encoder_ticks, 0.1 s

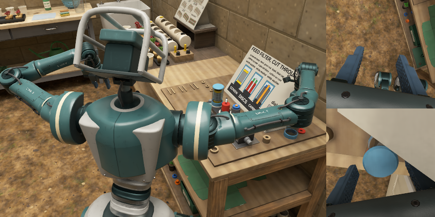R joints 103 71 -103 59 -87 92 -65, 457 -600 133, -1 -1 -100, 80 -60 0, 72. L joints 118 69 -95 126 -86 90 57, 406 272 235, 34 0 -94, 0 -100 0, 51. Torso joints 333. Base. Camera -613 -270 834, 81 20 -55, 22 -98 -4
3218,2852,882,2719,1059,3094,1308,72,3387,2832,967,3480,1064,3077,2695,51,333,0,0,2048

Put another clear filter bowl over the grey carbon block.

3224,2852,836,2723,1081,3061,1309,72,3387,2832,967,3480,1064,3077,2695,51,333,0,0,2048
